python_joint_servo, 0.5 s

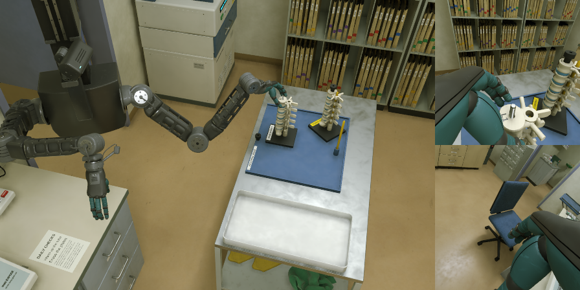R joints 110 7 -86 76 71 -90 76, 592 72 326, 3 2 -100, 99 -12 3, 96, tips 15 -12 123, 21 106 124, 4 106 125, -13 107 122. L joints 34 38 73 100 -40 -89 56, 115 883 249, 32 52 -79, 85 -52 0, 62, tips 15 -8 125, 24 -84 126, 6 -85 126, -10 -40 60. Torso joints 313. Base. Camera 1598 290 1604, -68 13 -72, 21 98 -2
right.servo_j([1.915, 0.114, -1.510, 1.333, 1.232, -1.563, 1.326])
right.gripper.move(0.096)
right.move_thumb(0.015, -0.012, 0.123)
right.move_index(0.021, 0.106, 0.124)
right.move_middle(0.004, 0.106, 0.125)
right.move_ring(-0.013, 0.107, 0.122)
left.servo_j([0.585, 0.667, 1.274, 1.745, -0.695, -1.549, 0.975])
left.gripper.move(0.062)
left.move_thumb(0.015, -0.008, 0.125)
left.move_index(0.024, -0.084, 0.126)
left.move_middle(0.006, -0.085, 0.126)
left.move_ring(-0.010, -0.040, 0.060)
torso.move(0.313)
base.move(0.000, 0.000, 0.000)

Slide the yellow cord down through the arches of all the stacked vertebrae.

left.servo_j([0.586, 0.667, 1.274, 1.769, -0.696, -1.567, 0.959])
left.move_index(0.024, -0.086, 0.126)
left.move_ring(-0.010, -0.041, 0.065)
